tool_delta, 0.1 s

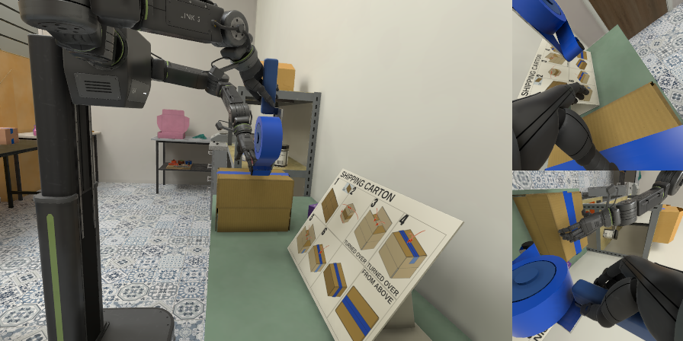R 35 -33 723, 73 68 3, -14 11 98, 16, tips 16 21 104, 17 51 105, 2 49 102, -9 41 98, -21 34 85. L -32 179 949, 0 99 10, -44 -9 89, 81, tips 12 31 89, 17 -110 90, 3 -111 91, -11 -111 88, -26 -105 70. Base. Camera 1165, 1 20 98, 100 -6 0

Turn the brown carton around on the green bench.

R500500499500500500485t496524492i500491497m502490495r500498499l506498497 L542542501502496554500t500500500m500500500r500500501l500500500 B500500500
